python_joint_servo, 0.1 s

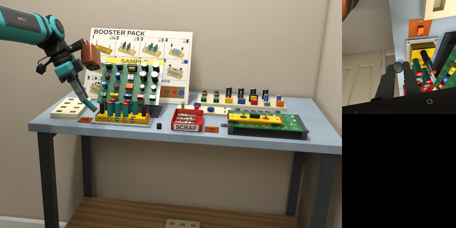R joints 5 -16 118 -27 74 84, 498 -132 952, 6 -44 -90, 99 14 0, 17. Camera -696 -525 1312, 94 9 -32, 10 -99 3
arm.servo_j([0.080, -0.283, 2.064, -0.471, 1.283, 1.470])
arm.gripper.move(0.017)

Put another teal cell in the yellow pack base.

arm.servo_j([0.261, -0.257, 1.986, -0.247, 1.307, 1.197])
arm.gripper.move(0.000)
